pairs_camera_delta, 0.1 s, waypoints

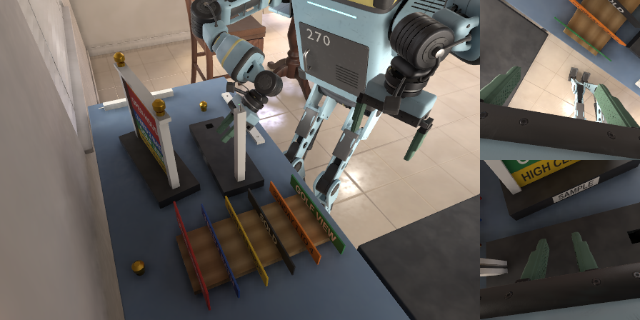R -53 -81 1033, -66 68 33, -35 -66 66, 36. L 290 -43 678, 0 71 70, -69 -50 51, 110. Base. Camera 761, 0 -72 -70

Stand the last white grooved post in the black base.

R: position x=+0 y=+0 z=-1 rotation rx=-0.2 ry=-0.3 rz=+0.4 | L: position x=+0 y=-1 z=+0 rotation rx=-0.1 ry=+0.0 rz=+0.0 | base forward=+9 left=-47 turn_left=-3.1
